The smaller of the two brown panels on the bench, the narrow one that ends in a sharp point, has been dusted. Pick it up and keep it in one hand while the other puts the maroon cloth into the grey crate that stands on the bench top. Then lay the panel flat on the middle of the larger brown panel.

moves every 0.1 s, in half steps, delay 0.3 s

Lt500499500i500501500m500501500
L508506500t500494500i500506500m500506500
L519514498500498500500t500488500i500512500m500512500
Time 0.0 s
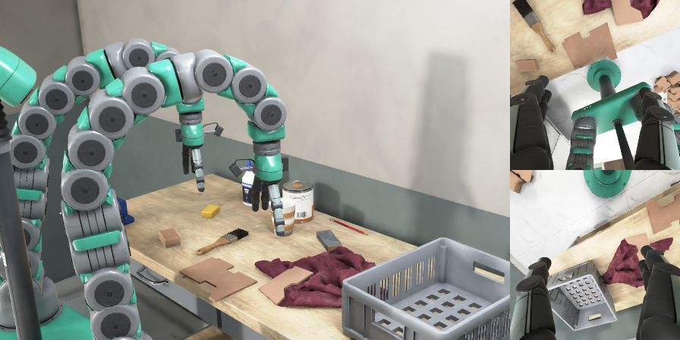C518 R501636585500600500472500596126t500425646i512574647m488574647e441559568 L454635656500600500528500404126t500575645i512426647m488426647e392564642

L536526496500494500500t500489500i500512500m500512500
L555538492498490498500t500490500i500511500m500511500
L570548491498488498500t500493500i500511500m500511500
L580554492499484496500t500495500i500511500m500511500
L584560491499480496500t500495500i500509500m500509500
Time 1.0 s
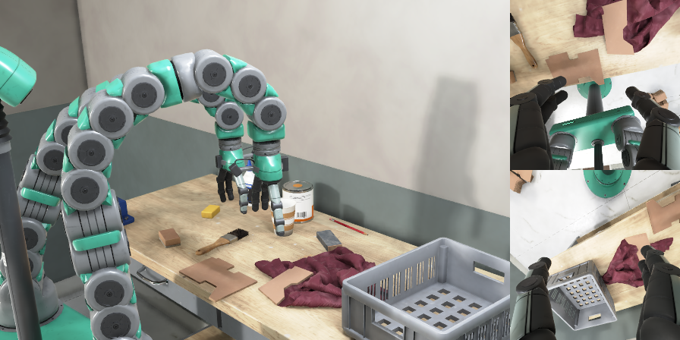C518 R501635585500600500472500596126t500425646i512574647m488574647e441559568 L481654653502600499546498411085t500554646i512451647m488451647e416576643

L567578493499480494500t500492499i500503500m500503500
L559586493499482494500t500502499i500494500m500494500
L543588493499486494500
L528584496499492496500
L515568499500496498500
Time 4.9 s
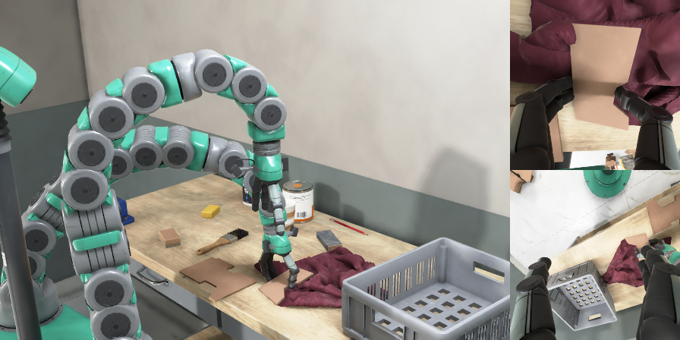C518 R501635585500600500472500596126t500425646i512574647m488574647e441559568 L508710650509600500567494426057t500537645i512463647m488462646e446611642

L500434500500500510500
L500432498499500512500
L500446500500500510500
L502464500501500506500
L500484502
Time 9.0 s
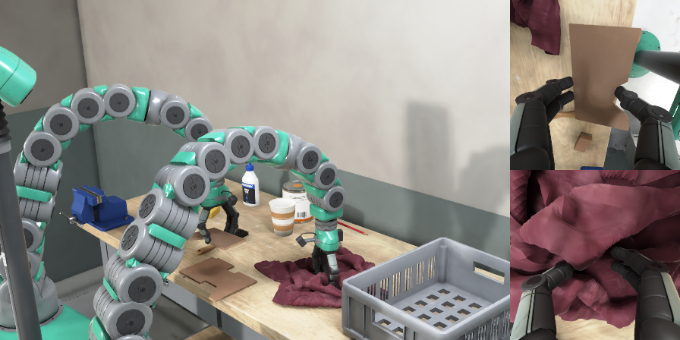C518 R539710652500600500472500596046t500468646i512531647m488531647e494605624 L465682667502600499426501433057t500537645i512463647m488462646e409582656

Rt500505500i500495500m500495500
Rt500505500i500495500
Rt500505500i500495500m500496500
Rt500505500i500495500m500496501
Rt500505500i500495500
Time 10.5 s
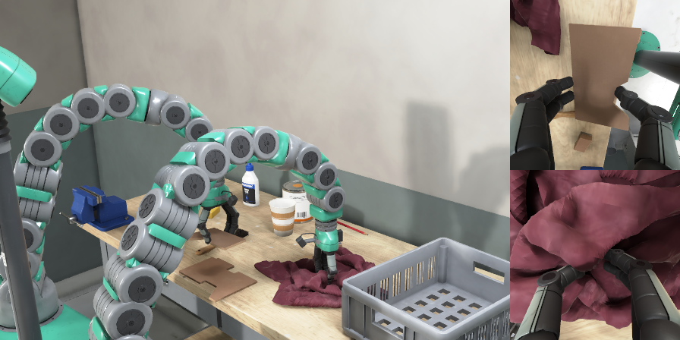C518 R539711653500600500472500596010t500488646i512512647m488519646e494605624 L465682667502600499426501433057t500537645i512463647m488462646e409582656

Rt500506499i500493499m500495500
Rt500501499i500498499m500495500
Rm500495500
Rm500495500
R500498500m500495500
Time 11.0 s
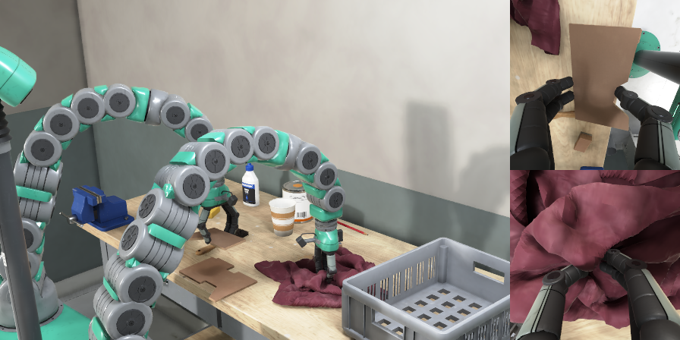C518 R539710652500600500472500596001t500492646i512507647m488513646e494605624 L465682667502600499426501433057t500537645i512463647m488462646e409582656

R500488500
R500470498m500495500
R500448498m500495500
R500426500m500494500
R498412500500500500500m500494500
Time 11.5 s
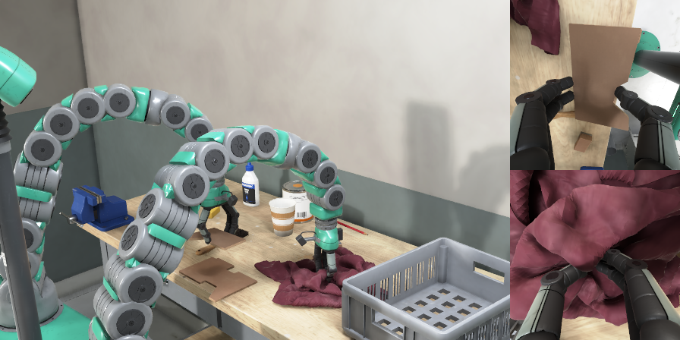C518 R539709652500600500472500596000t500491646i512507647m488508647e494605624 L465682667502600499426501433057t500537645i512463647m488462646e409582656

R500404500t500507497i500494498m500494497
R500402500t500519490i500486493m500486492
R500410500500500500500t500529483i500478489m500478487
R500422500t500530481i500478488m500477486
R500440500502500498500
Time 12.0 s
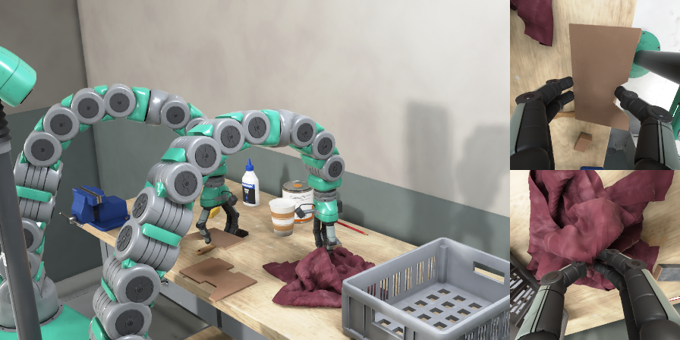C518 R539687652501600501472500596000t500491646i512506646m488504647e489594620 L465682667502600499426501433057t500537645i512463647m488462646e409582656

R500462500
R500480502
hold
R500500500
hold
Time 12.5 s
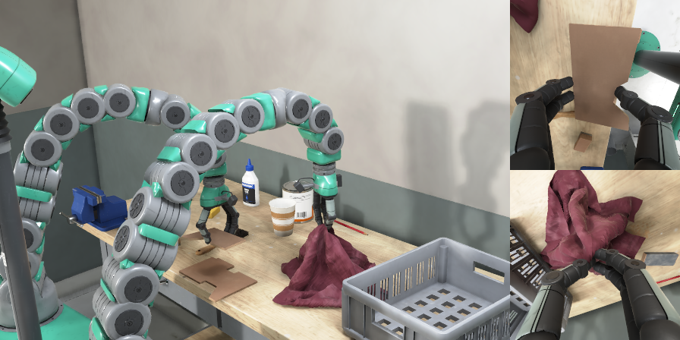C518 R539670652502600502472499596000t500492645i512505646m488504647e487586617 L465682667502600499426501433057t500537645i512463647m488462646e409582656

hold
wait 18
R500484498500500498500
R503466497503500495500
R505442495509500490500
R506424491512500484500
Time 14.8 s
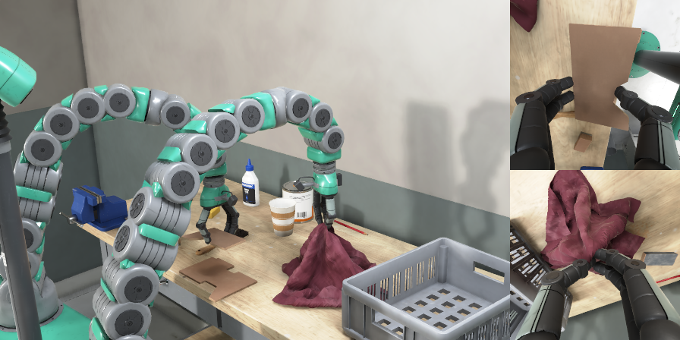C518 R538670652502600501472499596000t500492645i512505646m488504647e487586617 L465682667502600499426501433057t500537645i512463647m488462646e409582656

R507406489513500478500 L500500500
R507398489516500475500
R507392489519500472500
R507396487519500472500e434456458 L500500500
R507394487519500472500
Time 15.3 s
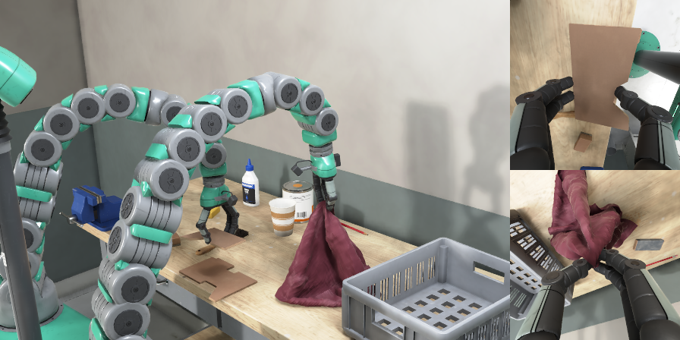C518 R540654651513599509471495596000t500492645i512505646m488504647e479577610 L465682667502600499426501433057t500537645i512463647m488462646e409582656

R509396488519502472500
R509396486517500469500
R517398481517500469500
R525404473515502471500
R533406463512502468500
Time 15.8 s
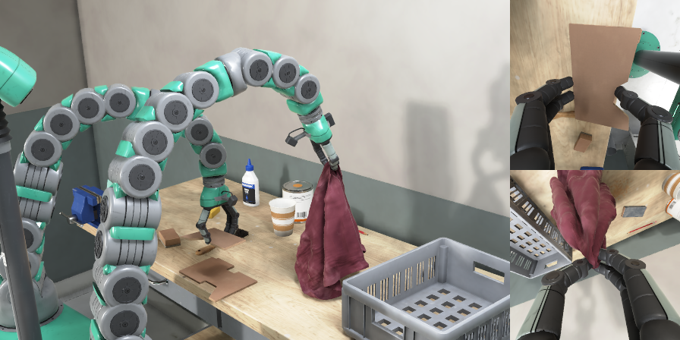C518 R543625648538589526469486594000t500492645i512505646m488504647e462566598 L465682667502600499426501433057t500537645i512463647m488462646e409583656

R544418453507504469500
R554432445504504472500
R562448436500506475500
R568462429497506479500
R572476428494506482500
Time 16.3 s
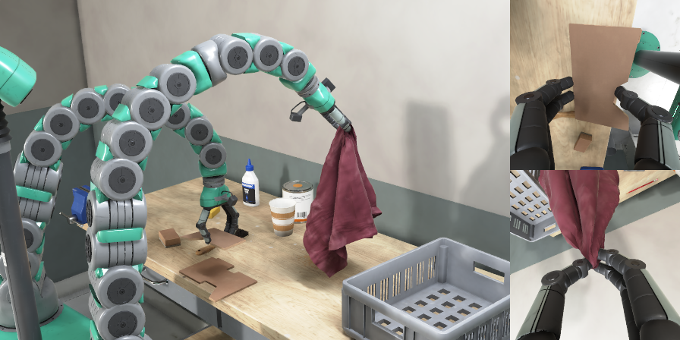C518 R551599640561571535466484593000t500493645i512505646m488504646e453560587 L465682667502600499426501433057t500537645i512463647m488462646e409583656

R574488427491508484500
R575498423489508485500
R573502424489508487500
R573504424488508489500
R574510427490508491500
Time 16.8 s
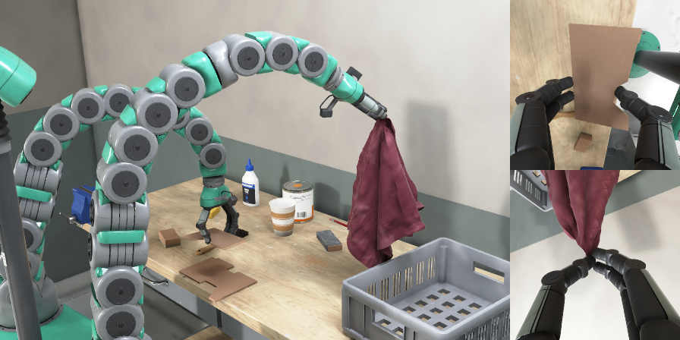C518 R570589621574560529468493595000t500493645i512505646m488504646e460560579 L465682667502600499426501433057t500537645i512463647m488462646e409582656

R572526426489508495500
R567542433487506501500
R557560441488506508500
R548578453491504514500
R534594469491502522500
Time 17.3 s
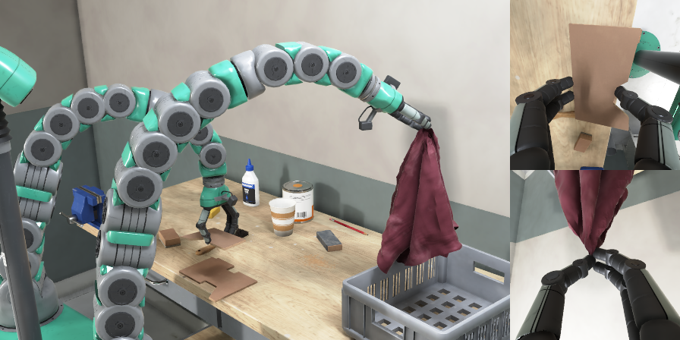C518 R590592601580557519474505596000t500493645i512505646m488504646e474564573 L465682667502600499426501433057t500537645i512463647m488462646e409582656

R521598480492502527500
R512604491493502529500
R507606495495502532500
R502602498495500532500
R502604500495500532500
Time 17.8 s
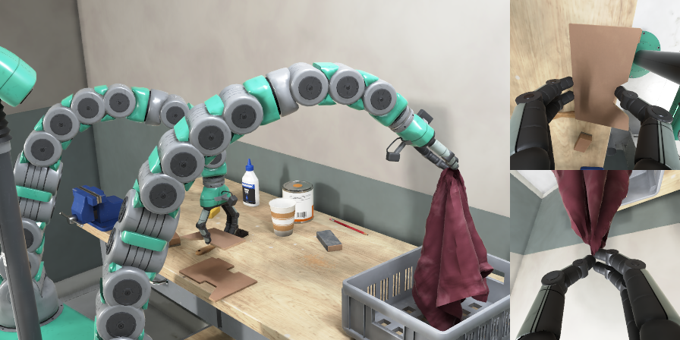C518 R601614590570570511475510596000t500493645i512505646m488504646e490572572 L465682667502600499426501433057t500537645i512463647m488462646e409582656

R502610502496500534500
R504604501497500532500
R504606501495500530500
R502606500496500528500
R502610500497500524500
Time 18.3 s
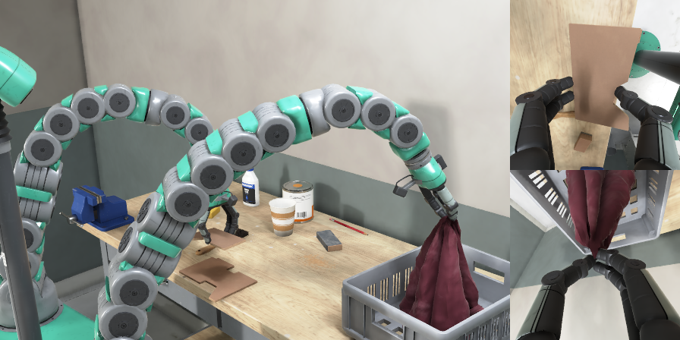C518 R601643589547588507473507596000t500493645i512505646m488504646e506583574 L465682667502600499426501433057t500537645i512463647m488462646e409582656

R502604498496500518500
R500602498497500512500
R500596498498500508500
R500580500499500506500
R498564500
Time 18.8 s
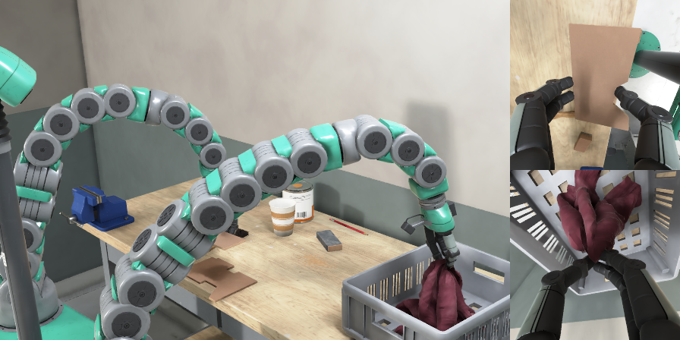C518 R601672589525597503472504596000t500493645i512505646m488504647e521599578 L465682667502600499426501433057t500537645i512463647m488462646e409582656

R500546500
R502534500
R500520500
hold
hold
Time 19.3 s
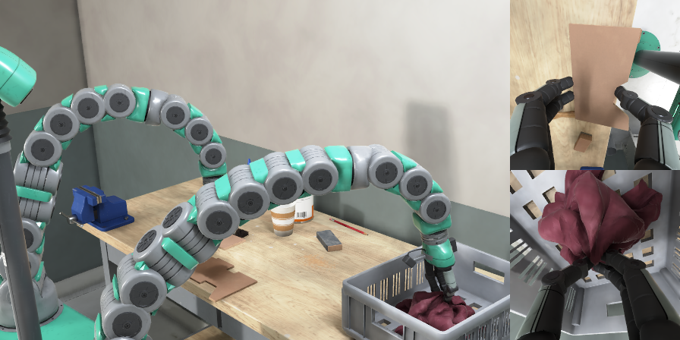C518 R602692589521598502472504596000t500493645i512505646m488504647e526608578 L465682667502600499426501433057t500537645i512463647m488462646e409582656

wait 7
R500498500
R498496500t500521487i500486492m500485491
R498496500t500495498i500510500m500510499
R498494500t500472501i500529502m500531501
R496486499502502502500t500463501i500536501m500537501
